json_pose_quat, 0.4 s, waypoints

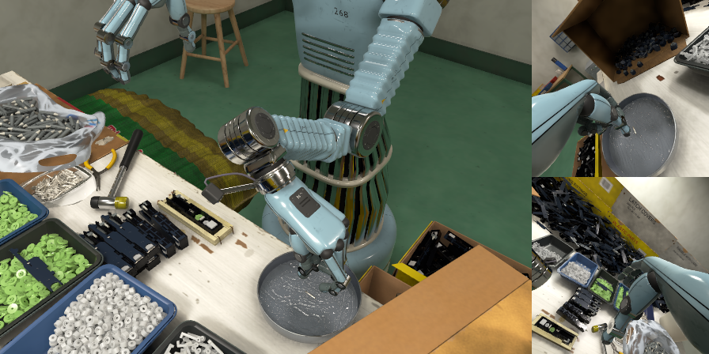R 612 7 319, 0 0 -100, 100 0 0, 108, tips 16 23 126, 25 155 127, 7 155 127, -11 156 122, -28 156 103. L 613 331 51, 0 -7 -100, 1 -100 7, 3, tips 17 -69 127, 17 -107 127, 7 -70 82, -9 -63 72, -20 -61 63. Camera 998 556 626, -58 -49 -64, -65 76 1
{"right": {"position": [0.612, 0.007, 0.319], "rotation": [0.000, -0.707, -0.707, 0.001], "gripper": 0.108, "thumb": [0.016, 0.023, 0.126], "index": [0.025, 0.155, 0.127], "middle": [0.007, 0.155, 0.127], "ring": [-0.011, 0.156, 0.122], "little": [-0.028, 0.156, 0.103]}, "left": {"position": [0.613, 0.331, 0.051], "rotation": [0.034, 0.999, 0.006, -0.001], "gripper": 0.003, "thumb": [0.017, -0.069, 0.127], "index": [0.017, -0.107, 0.127], "middle": [0.007, -0.070, 0.082], "ring": [-0.009, -0.063, 0.072], "little": [-0.020, -0.061, 0.063]}}

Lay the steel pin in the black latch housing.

{"right": {"position": [0.612, 0.007, 0.318]}, "left": {"position": [0.614, 0.331, 0.028], "rotation": [0.033, 0.999, 0.003, 0.000], "gripper": 0.001, "thumb": [0.017, -0.070, 0.127], "index": [0.016, -0.106, 0.127], "middle": [0.006, -0.069, 0.082], "ring": [-0.010, -0.063, 0.072], "little": [-0.020, -0.061, 0.062]}}
